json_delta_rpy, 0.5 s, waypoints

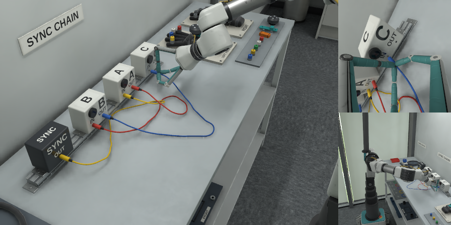R 702 -245 31, 75 10 -65, -64 -8 -76, 3, tips 0 -6 164, 8 4 168, -8 4 168. Base. Camera 90 590 714, 42 -64 -64, -83 -55 0

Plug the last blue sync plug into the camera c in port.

{"arm": {"position": {"x": 11.4, "y": 1.0, "z": 0.7}, "rotation": {"roll": -0.1, "pitch": 0.3, "yaw": -0.3}, "grip": 0.00, "thumb": {"thumb_x": 0.0, "thumb_y": 1.9, "thumb_z": -0.4}, "index": {"index_x": -9.0, "index_y": -3.7, "index_z": -5.2}, "middle": {"middle_x": 9.0, "middle_y": -3.8, "middle_z": -5.3}}, "base": {"forward": 0.0, "left": -0.2, "turn_left": 0.0}}
